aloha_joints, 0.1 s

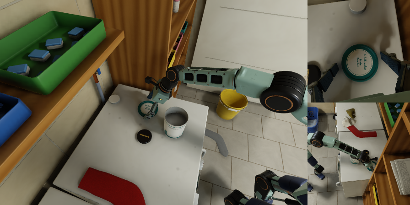R joints -32 72 -9 42 28 45 137, 701 434 16, 25 37 -90, 84 -54 1, 128. Torso joints 375. Camera 218 646 712, 56 -29 -78, -45 -89 1
[-0.556, 1.261, -0.153, 0.733, 0.488, 0.781, 2.392, 0.92, 0.375]

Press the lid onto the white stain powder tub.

[-0.556, 1.261, -0.153, 0.732, 0.488, 0.781, 2.393, 0.65, 0.375]
